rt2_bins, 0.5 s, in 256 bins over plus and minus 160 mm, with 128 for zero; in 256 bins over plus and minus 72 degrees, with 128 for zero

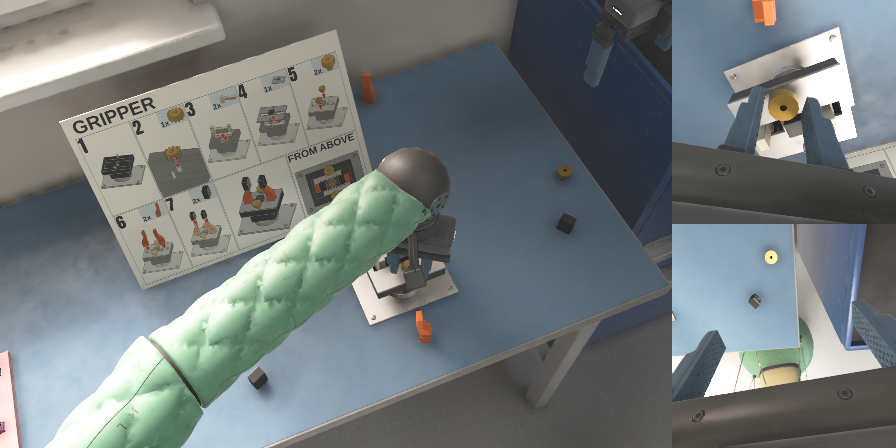R 669 -213 287, 0 0 -100, 0 -100 0, 110. L 630 151 108, 0 0 -100, 67 74 0, 33. Camera 258 396 969, 49 -19 -85, -48 -87 -8

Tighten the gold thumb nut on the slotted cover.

0 128 128 128 128 128 128 0 128 127 129 128 128 234 179
